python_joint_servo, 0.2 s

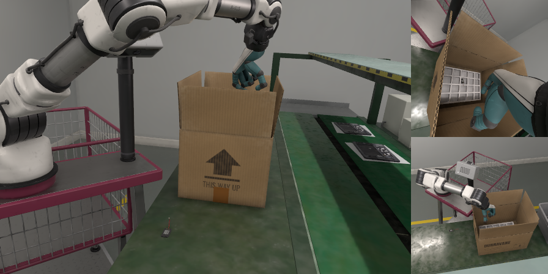R joints -28 52 79 76 -31 74 -96, 460 513 342, 25 33 -91, -95 -10 -30, 21, tips 17 22 107, 17 72 108, 6 44 74, -10 40 66. Camera 1128 -150 496, -77 57 -31, 58 81 5
arm.servo_j([-0.494, 0.906, 1.374, 1.330, -0.536, 1.300, -1.684])
arm.gripper.move(0.021)
arm.move_thumb(0.017, 0.022, 0.107)
arm.move_index(0.017, 0.072, 0.108)
arm.move_middle(0.006, 0.044, 0.074)
arm.move_ring(-0.010, 0.040, 0.066)

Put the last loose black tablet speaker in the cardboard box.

arm.servo_j([-0.406, 0.893, 1.473, 1.311, -0.506, 1.437, -1.803])
arm.move_middle(0.006, 0.044, 0.073)
arm.move_ring(-0.010, 0.041, 0.066)
